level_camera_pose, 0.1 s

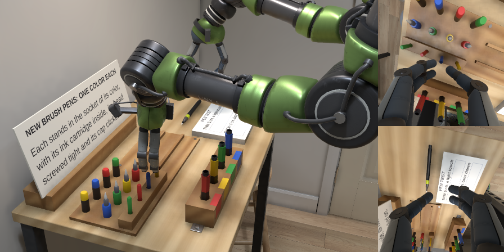R 55 446 1157, 0 100 -1, 100 0 -8, 30, tips 0 -24 145, 12 23 147, -12 23 146. L -75 497 771, -5 100 -7, 7 7 99, 18, tips 0 18 146, 12 -17 147, -12 -17 147. Base. Camera 585, 0 47 88, 100 -1 0
R514611539500600499600500492030t500500500i500500500m500500500 L481624443495600493507507599018t500500500i500500500m500500500 B500500500

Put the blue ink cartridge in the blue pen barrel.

Ri500501500 L481628443495600493508507599018
